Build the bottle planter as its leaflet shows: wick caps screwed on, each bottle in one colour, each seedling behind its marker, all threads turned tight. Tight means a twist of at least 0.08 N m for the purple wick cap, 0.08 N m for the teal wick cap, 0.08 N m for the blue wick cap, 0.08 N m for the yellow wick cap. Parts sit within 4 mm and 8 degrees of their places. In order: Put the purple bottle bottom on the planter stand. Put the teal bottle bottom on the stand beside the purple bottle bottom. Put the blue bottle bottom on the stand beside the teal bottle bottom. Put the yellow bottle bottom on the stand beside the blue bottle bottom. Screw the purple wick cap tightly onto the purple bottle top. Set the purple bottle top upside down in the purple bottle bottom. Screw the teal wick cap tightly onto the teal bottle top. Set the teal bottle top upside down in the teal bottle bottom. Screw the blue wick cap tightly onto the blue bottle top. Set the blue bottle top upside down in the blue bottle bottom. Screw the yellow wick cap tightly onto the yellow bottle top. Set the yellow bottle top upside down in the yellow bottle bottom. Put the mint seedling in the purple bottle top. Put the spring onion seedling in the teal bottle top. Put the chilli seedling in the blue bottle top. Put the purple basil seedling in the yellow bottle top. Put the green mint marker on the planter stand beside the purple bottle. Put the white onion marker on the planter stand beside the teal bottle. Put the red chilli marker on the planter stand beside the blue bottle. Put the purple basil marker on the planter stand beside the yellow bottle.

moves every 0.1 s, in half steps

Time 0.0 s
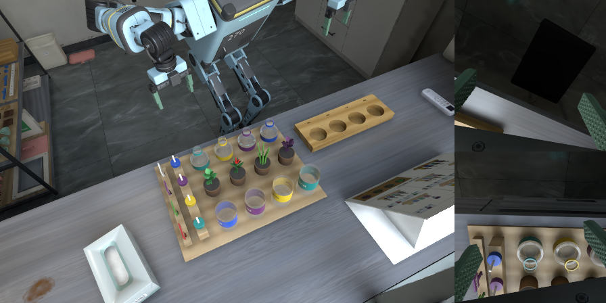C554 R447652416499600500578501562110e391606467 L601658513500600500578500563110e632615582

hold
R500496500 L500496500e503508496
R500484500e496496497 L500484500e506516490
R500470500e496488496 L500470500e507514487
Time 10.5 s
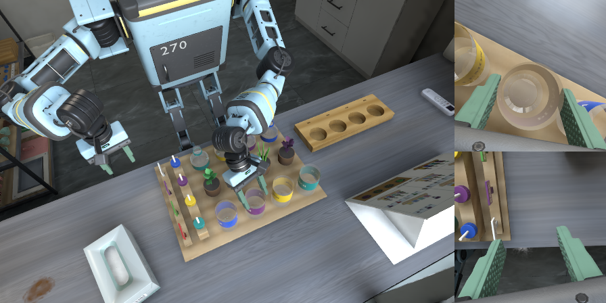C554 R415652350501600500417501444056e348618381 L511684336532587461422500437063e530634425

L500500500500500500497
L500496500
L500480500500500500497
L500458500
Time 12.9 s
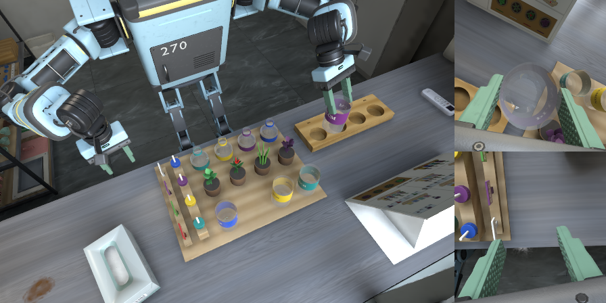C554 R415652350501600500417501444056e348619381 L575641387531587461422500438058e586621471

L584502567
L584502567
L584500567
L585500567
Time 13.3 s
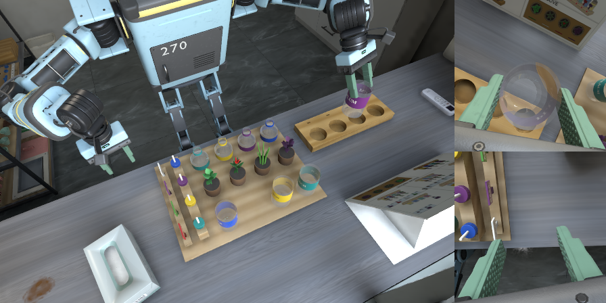C554 R415652350501600500417501444056e348619381 L591641400531587461422500438058e591619492

L585500567
L584500567
L581500567
L585500567
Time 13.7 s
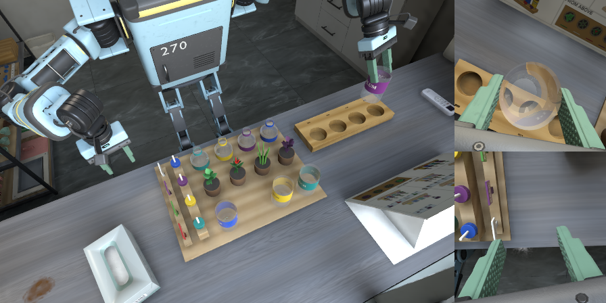C554 R415652350501600500417501444056e348619381 L610641415531587461422500438058e592613510

L585500567
L583504566499500498500
L579522563
L569546557
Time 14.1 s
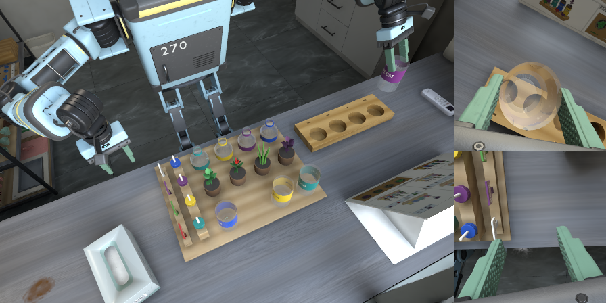C554 R415652350501600500417501444056e348619381 L628643429531586461422500438058e589607524

R502500499 L548572536
L526594520
L508602507
L501594502
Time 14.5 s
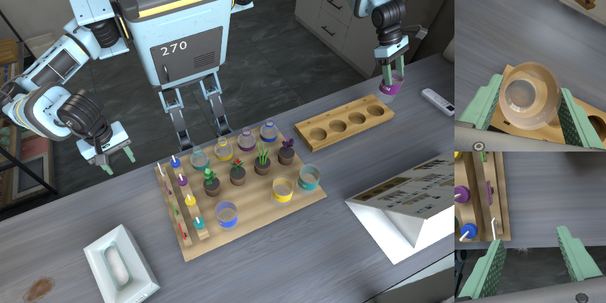C554 R415652349501600500417501444056e349619380 L635664435531587461422500438058e588606527

L500572500
L500548500
L499524498
hold
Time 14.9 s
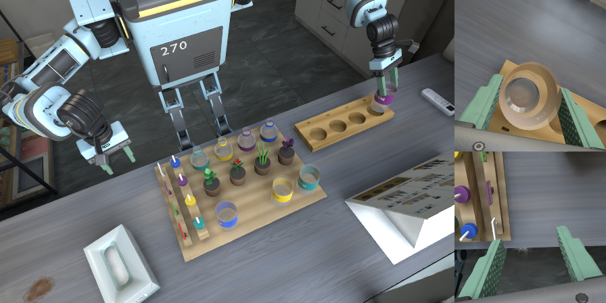C554 R415652350501600500417501444056e349619380 L635674435531586461422500438058e589609525

hold
hold
L496510506
L494522510
L497528508
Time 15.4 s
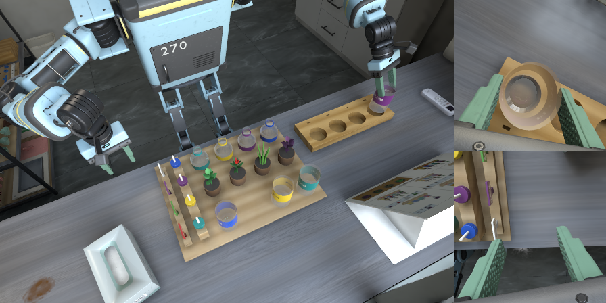C554 R415652349501600500417501444056e349619380 L634676436531586461422500438058e589609526

L499528503
L498528501
L498528501
L500526500
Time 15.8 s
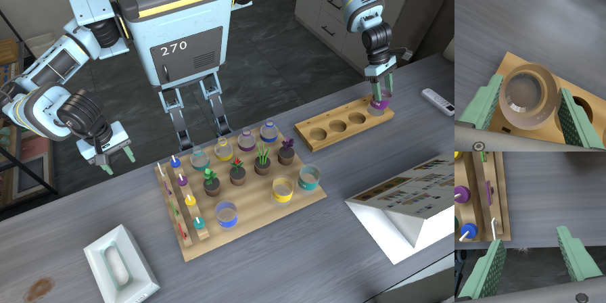C554 R415652349501600500417501444056e349619380 L634682436531586461422500438058e589610525

L500522500500500500516
L500512500
hold
hold
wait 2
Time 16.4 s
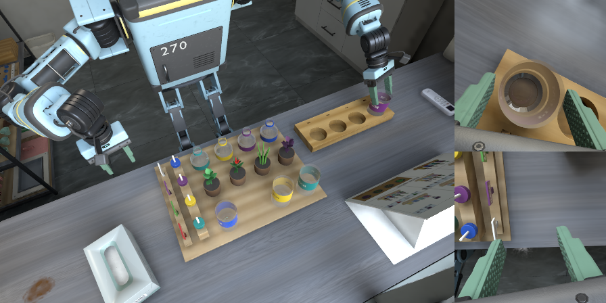C554 R415652350501600500417501444056e349619380 L634685436531586461422500438074e589612525

L499482498
L495462494
L480446479
L463442463
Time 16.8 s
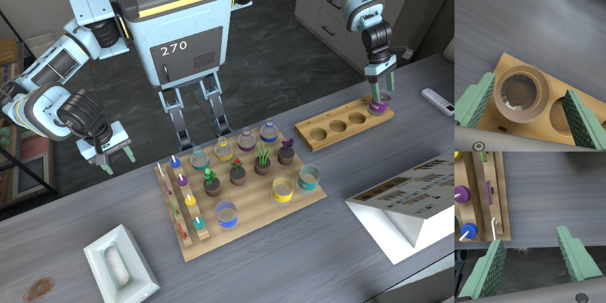C554 R415652350501600500417500444056e349619380 L632678434531586461422500438074e589610525

L445458445
L432482432e509526460
L429496426e509534446
L428496424e507540438
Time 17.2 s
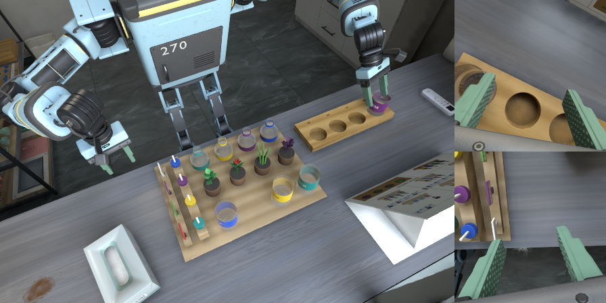C554 R415652349501600500417500444056e349619380 L618672420532586461422500438074e590615517

L427498427e504540433
L427498427e501538428
L429496426
L428498424501500502500
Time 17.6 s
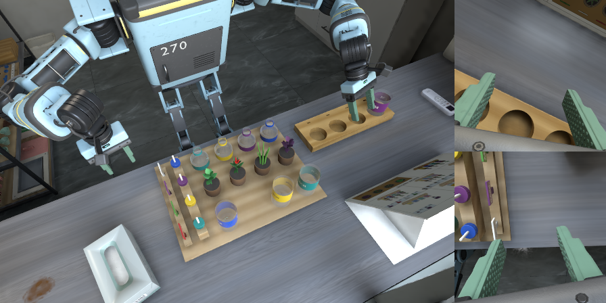C554 R415652350501600500417500444056e349619380 L602671404532586461422500438074e590624502

L428498424
L427498427
L427498427
L429498426
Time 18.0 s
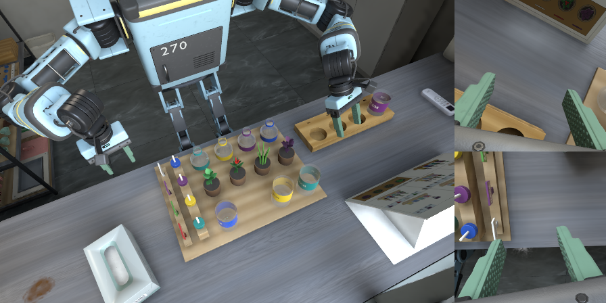C554 R415652350501600500417500444056e349619380 L586671387531587461422500438074e587631483

L427498427
L427496427
L427496427
L430498428
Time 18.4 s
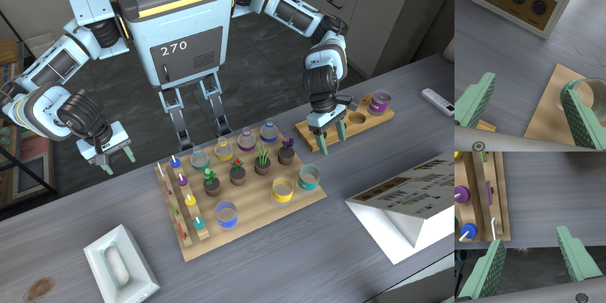C554 R415652349501600500417500444056e349619380 L570670371531587461422500437074e578634464

L431498430
L439498437
L453498452
L469498469
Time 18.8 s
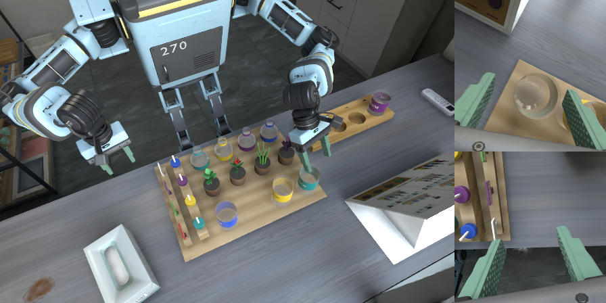C554 R415652349501600500417500444056e349619380 L557670357531587461422500437074e568634449

L486498485
L496500496
hold
hold
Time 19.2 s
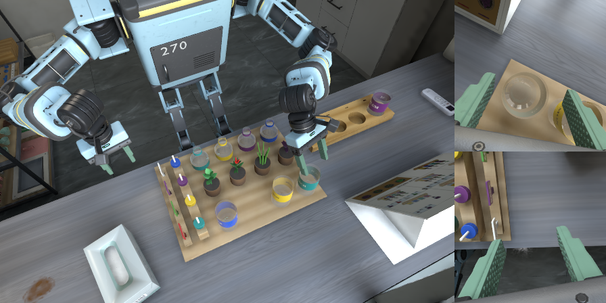C554 R415652350501600500417501444056e349619380 L555670355531587461422500438074e566634447

L498518501
L499536503
L499548503
L500550500500500500497
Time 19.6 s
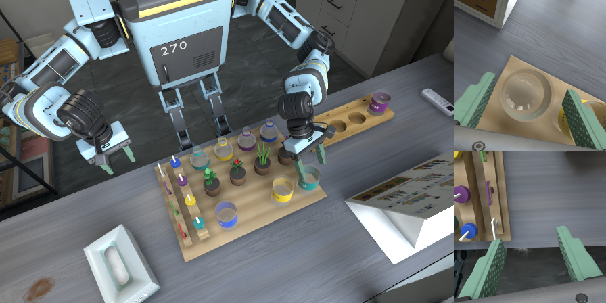C554 R415652350501600500417501444056e349619380 L555676355531587461422500438074e566637448

L500548500
L500536500500500500497
L498520501
L498506501500500500497
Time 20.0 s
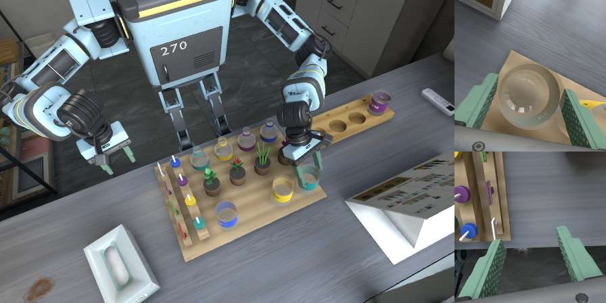C554 R415652349501600500417501444056e349619380 L555684355531587461422500438065e564640449

L500500500
L500500500500500500497
hold
L500500500500500500497
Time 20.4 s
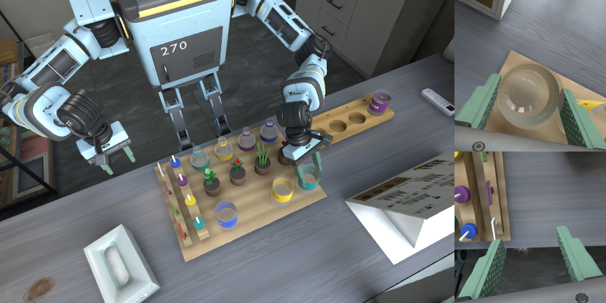C554 R415652349501600500417501444056e349619380 L555684355531587461422500438062e564640449

L500496500
L500480500500500500497
L501460502
L509436509500500500497
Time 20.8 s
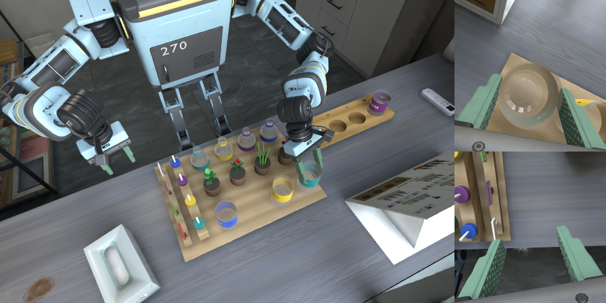C554 R415652349501600500417501444056e349619380 L555678356531587461422500438060e565638448

L518422522
L538432544500500500497
L552456563
L563478576500500500497
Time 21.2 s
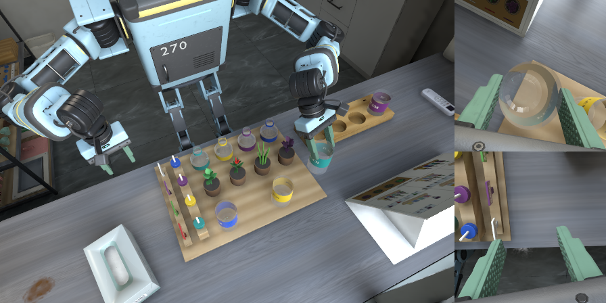C554 R415652349501600500417501444056e349619380 L562666364531587461422500438059e574633456

L568494580
L568502582
L568500580500500500497
L567502583
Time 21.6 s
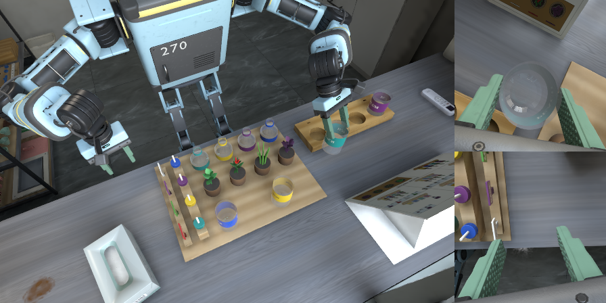C554 R415652349501600500417501444056e349619380 L579665385531586461422500438058e584631475

L567500583
L568500580
L567500578
L566502581
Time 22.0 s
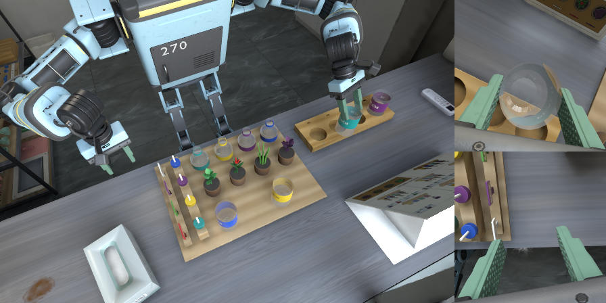C554 R415652349501600500417501444056e349619380 L594665403531586461422500438058e590625497

L566500581
L568500582
L568502580
L559518571
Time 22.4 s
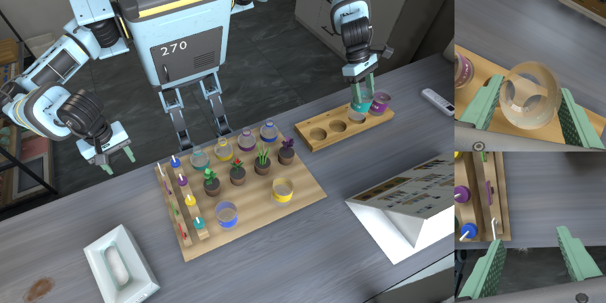C554 R415652350501600500417501444056e349619380 L607665418531587461422500438058e590615517

L548532559
L529538535
L513536513
L504522503
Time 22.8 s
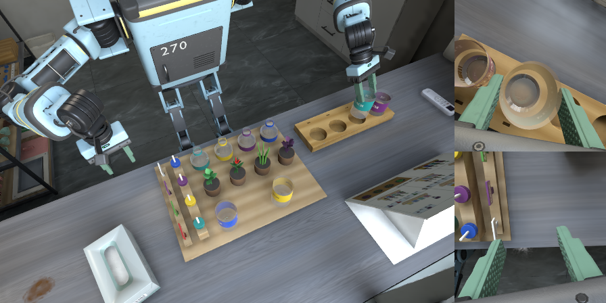C554 R415652350501600500417501444056e349619380 L614673427531587461422500438058e589611524

hold
hold
L501512502
L503524501
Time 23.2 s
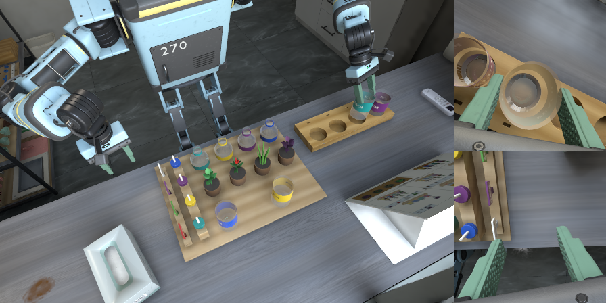C554 R415652350501600500417501444056e349619380 L614675427531587461422500438058e589611524

L503530501
L502526499
L500528500
L498526501
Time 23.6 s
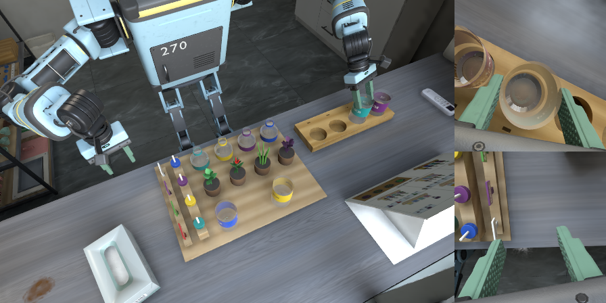C554 R415652350501600500417501444056e349619380 L614682427531587461422500438058e589613523

L498524501
L500522500500500500517
L500514500
hold
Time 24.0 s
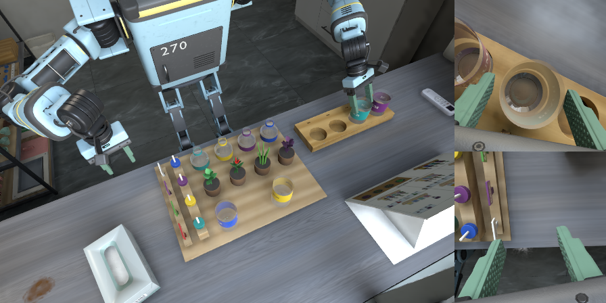C554 R415652350501600500417501444056e349619380 L614685427531587461422500438075e589615522

L500500500
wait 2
L500480500
L500458500
L498432496
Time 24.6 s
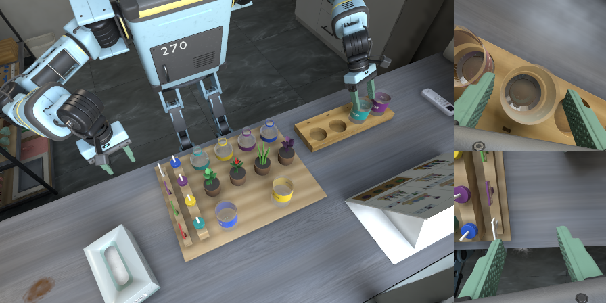C554 R415652349501600500417501444056e349619380 L614679427531587461422500438075e589613523

L489418492
L469418475500502500500
L447434457500506500500
L431460443500508500500e510522453
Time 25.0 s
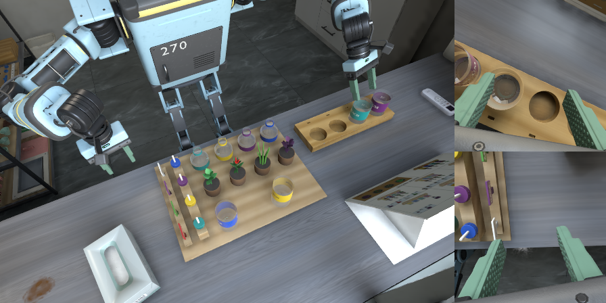C554 R415652350501600500417500444056e349619380 L606663420530586460420500440075e590612521

L421484437500508500500
L417496434500508500500
L416500433500508500500
L419500433500508500500
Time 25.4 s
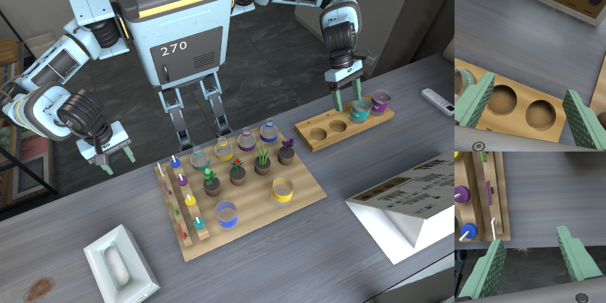C554 R415652350501600500417500444056e349619380 L587662406528587458416500445075e591620505

L417500434500508500500
L417500434500508500500
L417500434500508500500
L417500434500508500500
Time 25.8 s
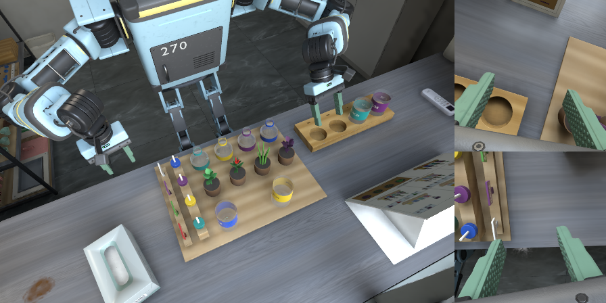C554 R415652350501600500417500444056e349619380 L571662393525587457414500450075e588629486

L419500433500508500500
L417502434500510500500
L417500434500510500500
L417500434500508500500
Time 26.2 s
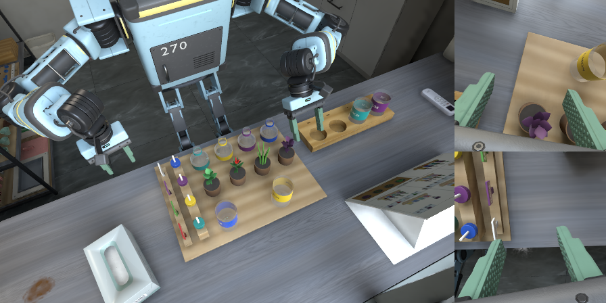C554 R415652350501600500417500444056e349619380 L551662376522587455410500456075e580633466

L417498434498508501500
L418500436500508500500
L417500434500508500500
L416500433498508501500
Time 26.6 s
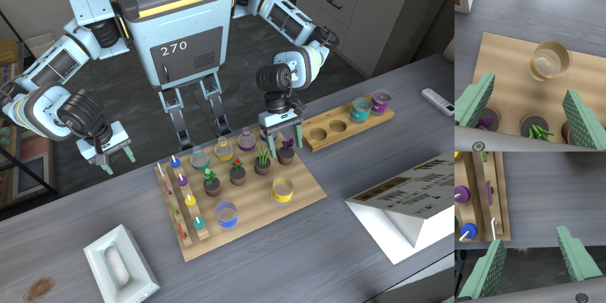C554 R415652350501600500417500444056e349619380 L532662362519587454408500462075e568634448

L417498434498508501500
L418500436500510500500
L418498436500510500500
L417500434500508500500
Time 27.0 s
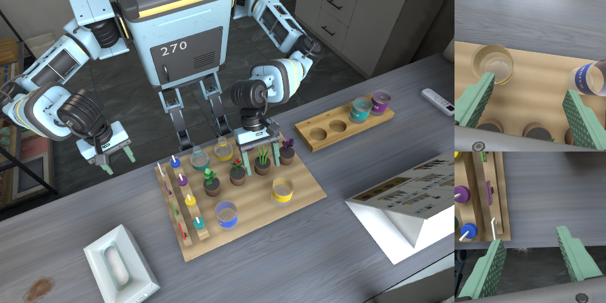C554 R415652350501600500417500444056e349619380 L514662347516587453405500468075e553631434

L417500434497508499500
L418500436497508499500
L418500436498508501500
L425512441498508501500
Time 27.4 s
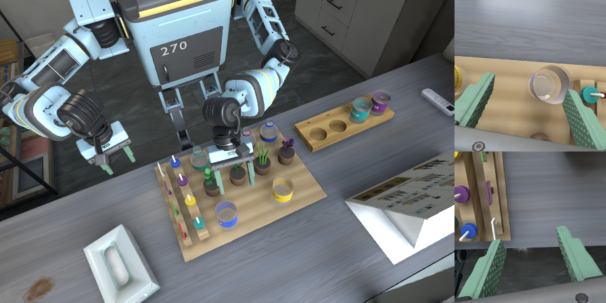C554 R415652349501600500417500444056e349619380 L496663333513587452403500474075e533627424

L439526450500506500500
L464536469500504500500
L487534487
L499524498
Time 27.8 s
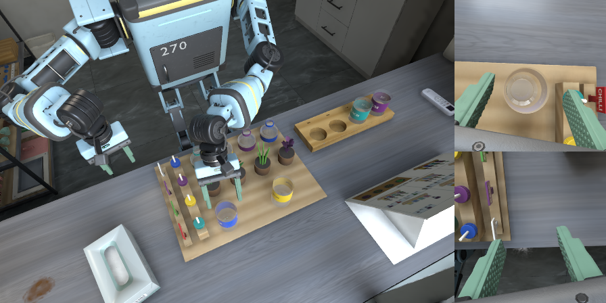C554 R415652349501600500417501444056e349619380 L489670327512587452403501476075e520626420

hold
hold
hold
L500518496
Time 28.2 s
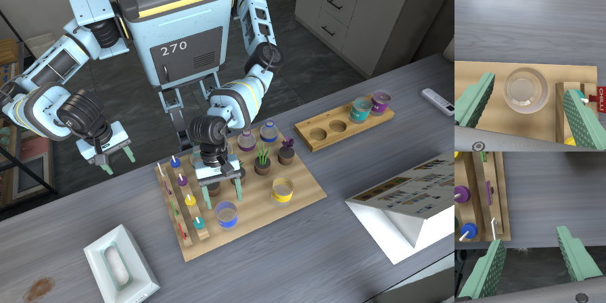C554 R415652350501600500417501444056e349619380 L489670327512587451403500476075e520627421

L501536493
L501546493
L500550496500500500497
L500546500
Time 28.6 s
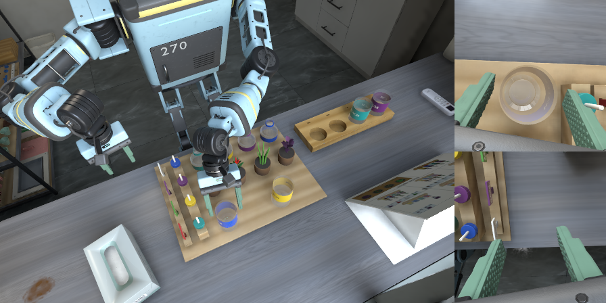C554 R415652349501600500417501444056e349619380 L489681326512587452403500476072e517630421

L500536500498500501497
L500520500498500501497
L500506500
L500500500500500500497
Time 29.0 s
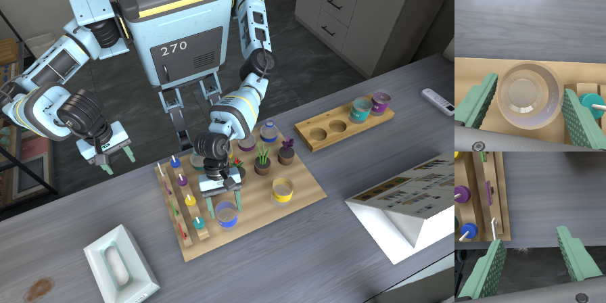C554 R415652349501600500417501444056e349619380 L489684326512586451403500476066e516632422

hold
L500500500500500500497
hold
L500500500500500500497
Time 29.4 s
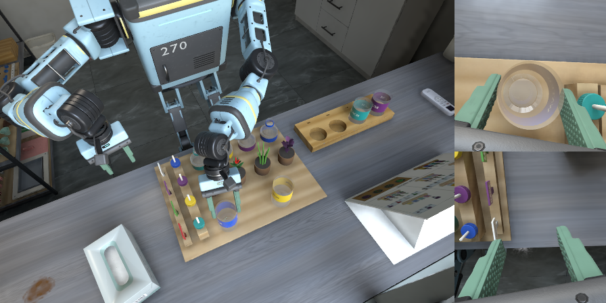C554 R415652349501600500417501444056e349619380 L489684326512586451403500476062e516632422

hold
L500492500500500500497
L500472500
L500448500500500500497
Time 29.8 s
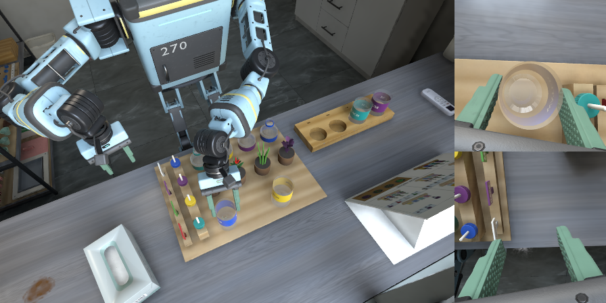C554 R415652349501600500417501444056e349619380 L489682326512586451403500476060e517631422

L500422500
L500404500502500499497
L500394500
L504394504500500500497
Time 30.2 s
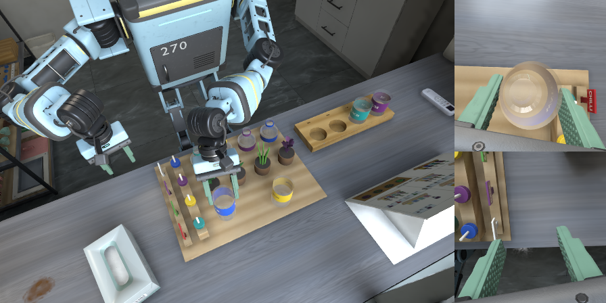C554 R415652349501600500417501444056e349619380 L489659326512587451403500477058e519623419

L516394514
L533410530
L556438548500500500497e581486517
L575468563
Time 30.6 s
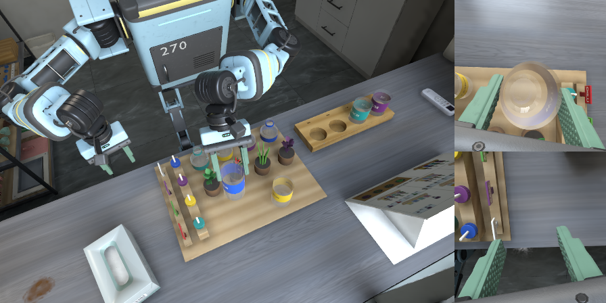C554 R415652349501600500417501444056e349619380 L498641334512586451403500476058e531616421

L583488570
L584500572
L582504573
L585504574
